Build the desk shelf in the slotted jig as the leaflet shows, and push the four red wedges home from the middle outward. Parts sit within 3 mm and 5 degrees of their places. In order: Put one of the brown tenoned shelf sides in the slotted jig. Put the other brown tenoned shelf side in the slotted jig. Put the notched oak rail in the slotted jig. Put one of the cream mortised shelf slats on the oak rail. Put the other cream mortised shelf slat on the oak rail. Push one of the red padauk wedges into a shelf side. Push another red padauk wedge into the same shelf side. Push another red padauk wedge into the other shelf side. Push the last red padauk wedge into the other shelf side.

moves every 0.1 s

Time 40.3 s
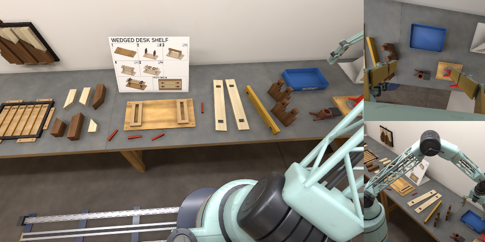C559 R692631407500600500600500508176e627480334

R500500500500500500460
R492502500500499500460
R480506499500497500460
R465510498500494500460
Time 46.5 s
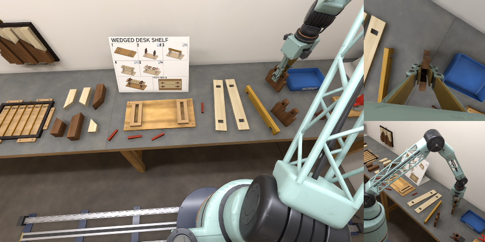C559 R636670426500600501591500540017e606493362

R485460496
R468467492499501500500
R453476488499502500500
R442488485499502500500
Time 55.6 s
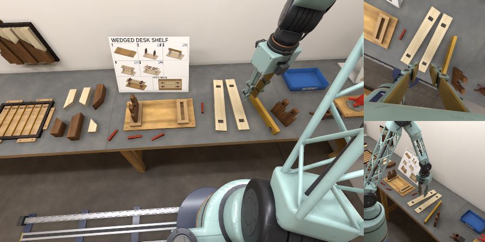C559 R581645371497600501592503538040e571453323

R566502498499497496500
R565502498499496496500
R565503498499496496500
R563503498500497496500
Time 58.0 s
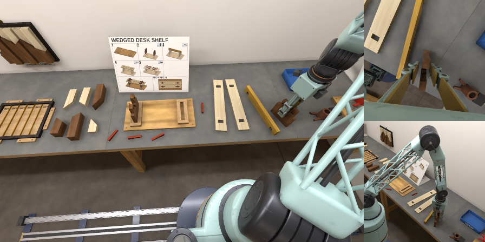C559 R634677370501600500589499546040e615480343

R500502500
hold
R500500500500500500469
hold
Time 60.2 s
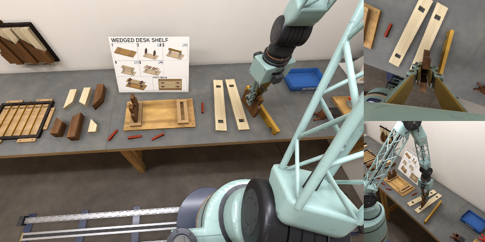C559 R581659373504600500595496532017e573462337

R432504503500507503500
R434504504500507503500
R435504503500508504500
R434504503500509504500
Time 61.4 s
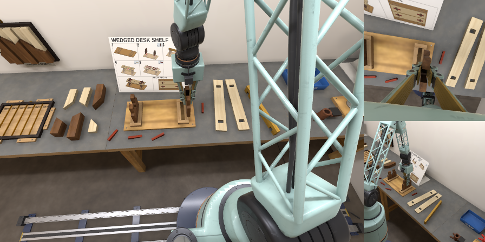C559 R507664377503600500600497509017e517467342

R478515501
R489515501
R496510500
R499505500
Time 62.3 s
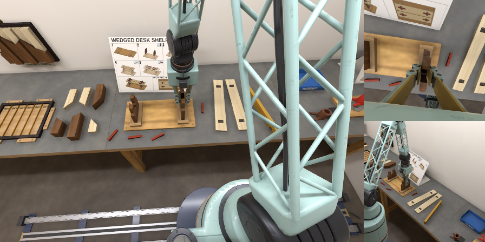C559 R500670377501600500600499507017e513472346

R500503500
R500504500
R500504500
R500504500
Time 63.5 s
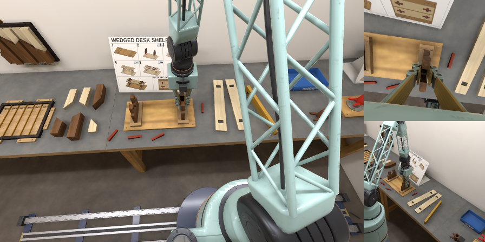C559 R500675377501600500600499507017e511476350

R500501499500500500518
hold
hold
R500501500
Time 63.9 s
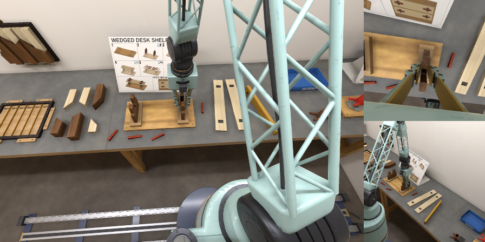C559 R500675377501600500600499507024e511476351

hold
hold
hold
hold
R500486500
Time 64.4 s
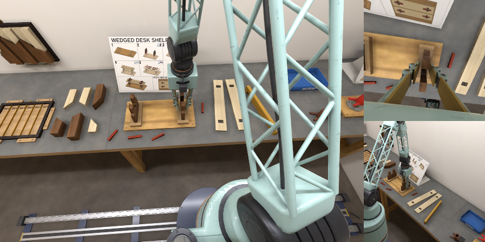C559 R500675377501600500600499507036e511476351

R500471500
R500455499
R501450500499500499503
R506452501499500499500
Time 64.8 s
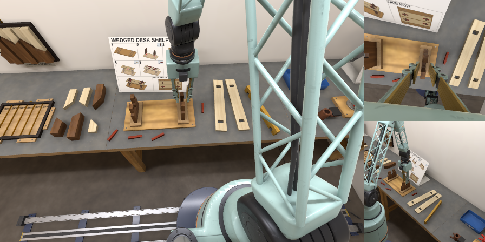C559 R501656377501600500600499507037e516465337

R515460501
R532475502499499500500
R548487502499498500500
R559499503499497500500
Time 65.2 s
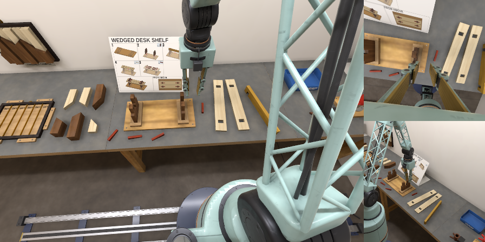C559 R512647378500600500600500509039e528457328

R563506503500496500500
R564511503500496499500
R565513502500496498500
R564515502500496497500
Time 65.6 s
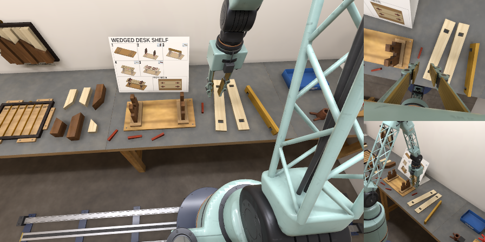C559 R542651379498600500599502516039e545458333

R564515502500496497500
R565514502500496497500
R565514502500496497500
R565514502500495497500
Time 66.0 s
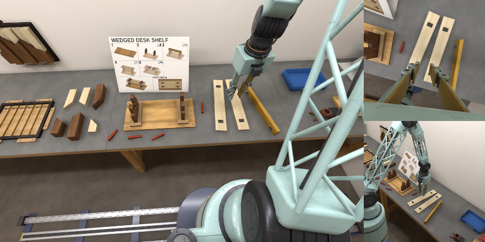C559 R568657381498600500598502522039e562461339

R564515502500495497500
R563515502500496497500
R561515501500497497500
R555515501500498497500
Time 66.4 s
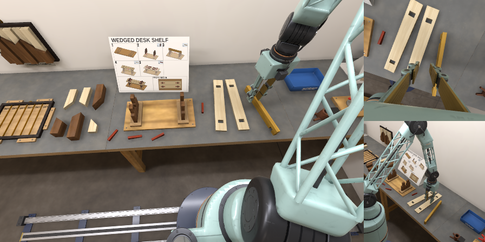C559 R594663382497600500596503528039e581467343

R547516502501498497500
R537517501
R528517501
R517517500500500497500
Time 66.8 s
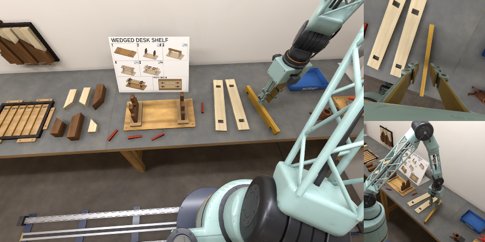C559 R607669382498600500596502529039e593473346

R508515499
hold
R501503500
hold
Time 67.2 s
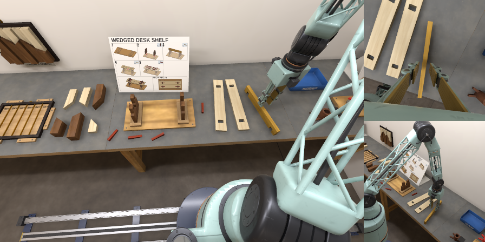C559 R609673382500600500596500529039e595476349

hold
R500509500
R499518500
R500524500
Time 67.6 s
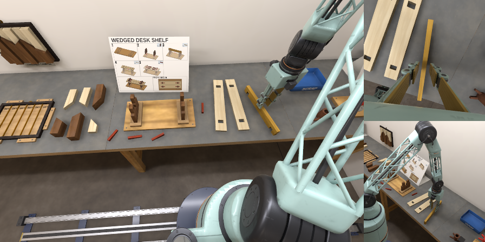C559 R609678382500600500596500529039e596479352

R500522499
R500518500
R499514500
R500507500
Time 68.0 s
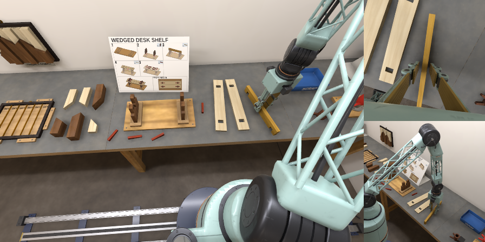C559 R609685382500600500596500529039e598485358

R500502500
hold
R500500500500500499470
R500500499
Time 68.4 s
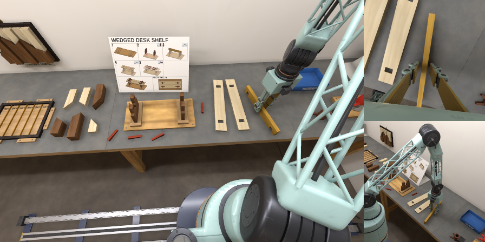C559 R609685382500600500596500529037e598485359

hold
R500500500
hold
hold
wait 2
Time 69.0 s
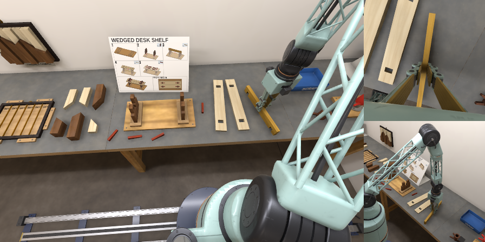C559 R609685382501600500596499529017e598485359

R500486500
R499471500
R492458499
R482456500
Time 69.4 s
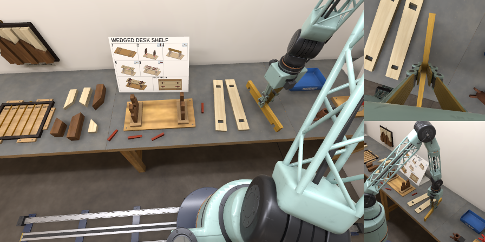C559 R607673382501600501596499529017e594477351

R465460499
R451467498
R441477498499499501500
R437483497
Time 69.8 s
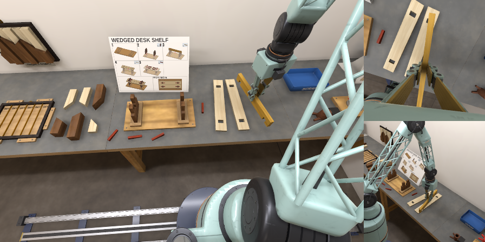C559 R589661381503600501596497529017e577465342

R435487497
R435489497
R435488496499496503500
R435489496499492503500
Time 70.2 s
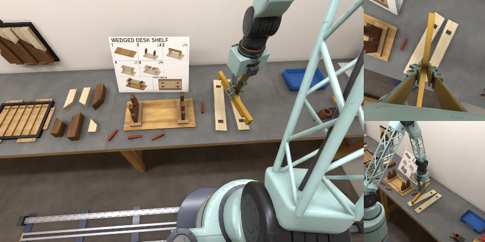C559 R559655380503600500594497533017e557460338

R435488497499485503500
R435488497499479503500
R435489497499473503500
R434489497499470503500
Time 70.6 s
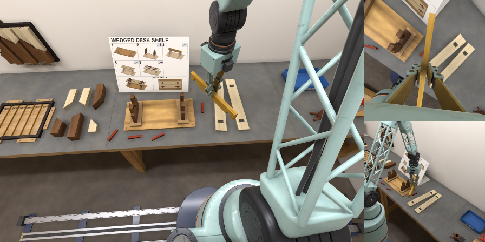C559 R532650378503600500579497562017e540457332

R435489496499468503500
R435488496499467503500
R434489497499467503500
R434489497498467503500
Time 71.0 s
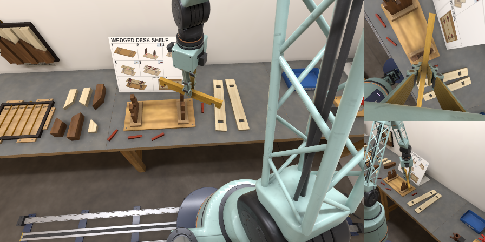C559 R505645377503600501542498591017e524456325

R434490497498469503500
R435492497499471503500
R439499497499475503500
R445507498499480503500
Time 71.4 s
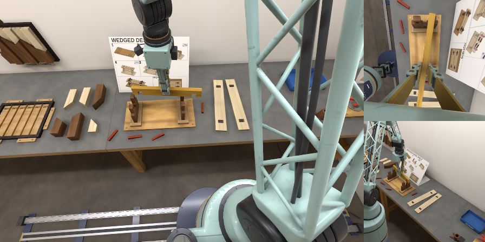C559 R479642375503600500503499600017e510457322

R458519499499487503500
R471529499500492503500
R485533500
R495532500
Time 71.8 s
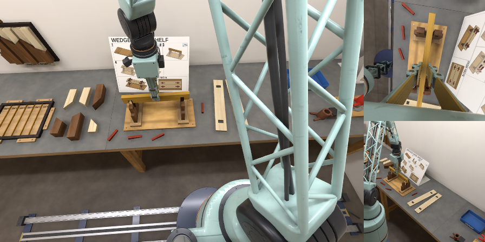C559 R469652375502600500493500600017e499464327

R500525500500500502500
R501518500
R501509500
hold
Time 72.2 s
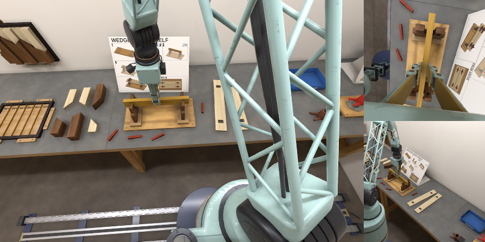C559 R469660375500600500493500600017e496469333

hold
hold
R501500500
R502501500
R502501500
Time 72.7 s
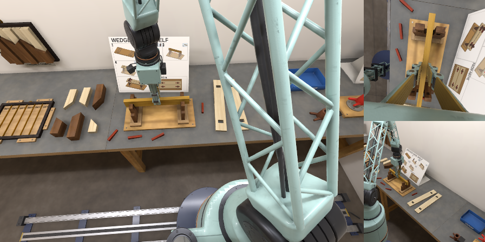C559 R469661375500600500493500600017e496469333

R501502500
R500503500
R500504500
R500504500
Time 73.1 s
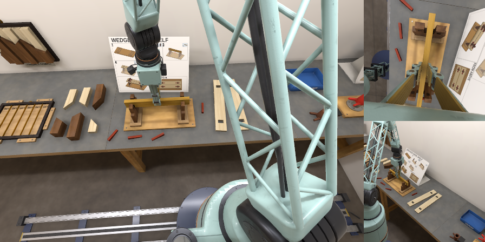C559 R469662375501600500493500600017e496470334

R500505500
R500506500
R500506500
R500505500
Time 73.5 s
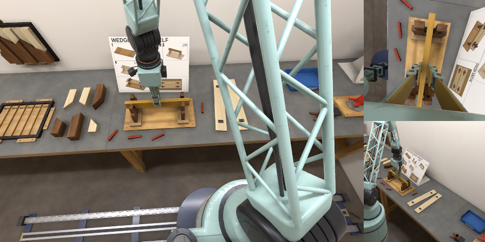C559 R469665375501600500493500600017e495472336

R500505500
R500505500
R500505500
R500505500
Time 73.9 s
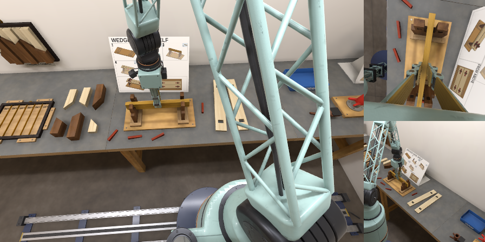C559 R469667375501600500493500600017e494473338

R500506500
R500506500
R500505500
R500505500
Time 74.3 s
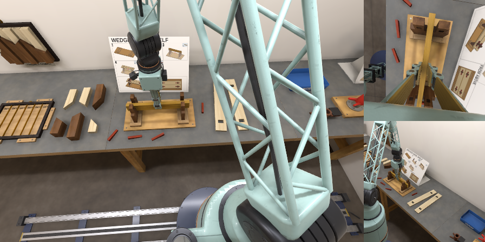C559 R469670375501600500493500600017e493475339

R500505500
R500505500
R500505500
R500505500
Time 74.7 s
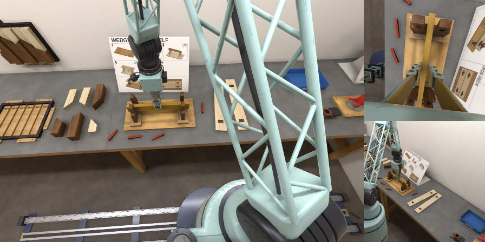C559 R469672375501600500493500600017e492477341

R500505500
R500503500
hold
hold
R500500500500500500512
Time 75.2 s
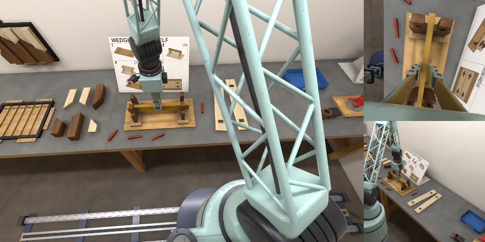C559 R469673375500600500493500600017e491478342

hold
hold
hold
hold
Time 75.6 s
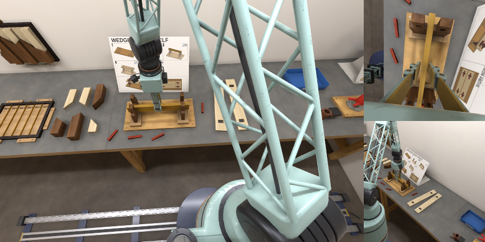C559 R469673375500600500493500600030e491478342

hold
R500486500
R500471500
R502457499
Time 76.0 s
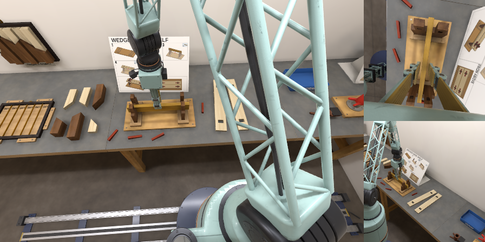C559 R469667375500600500493500600030e494473338

R505454500499501500540
R517459503499504500540
R532469506499509500540
R549484509499515500531
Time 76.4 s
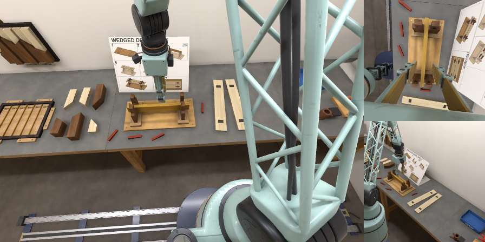C559 R479650377499600500502500600064e505462328

R560494511499521499500
R565502512499525499500
R565506512500528499500
R565508512500530498500
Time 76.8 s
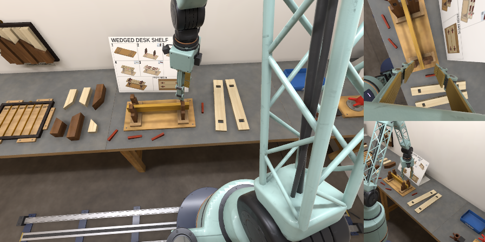C559 R505651382498600500538501592074e522460332

R566509511500532497500
R566510512500533497500
R566510511500533497500
R566509511500533497500
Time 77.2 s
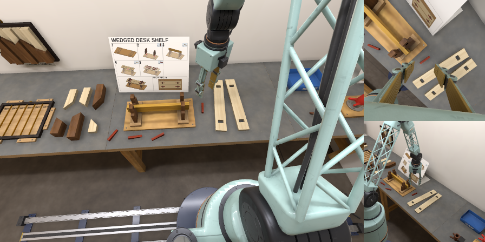C559 R529654386498600499572502569074e538462339

R566510511500532497500
R566510511500530497500
R565511511500528497500
R563515511501524497500
